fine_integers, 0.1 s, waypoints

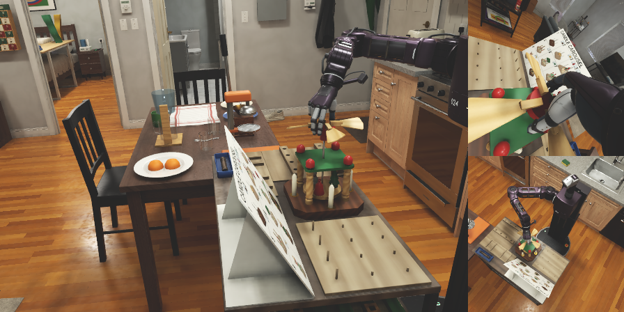R 467 -86 242, 1 1 -100, 71 71 1, 75, tips 13 -4 105, 20 83 106, 5 83 105, -8 34 54, -18 34 48. Base. Camera 792 913 617, -5 -91 -40, -100 8 -5
46748,-8604,24249,12012,28996,128,7499,1273,-446,10456,2017,8314,10564,477,8310,10544,-840,3437,5352,-1834,3390,4794,0,0,0

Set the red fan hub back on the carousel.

46681,-8633,27517,12009,28994,129,7474,1268,-413,10471,2012,8322,10561,476,8374,10481,-843,3454,5519,-1783,3376,4786,5,-16,8
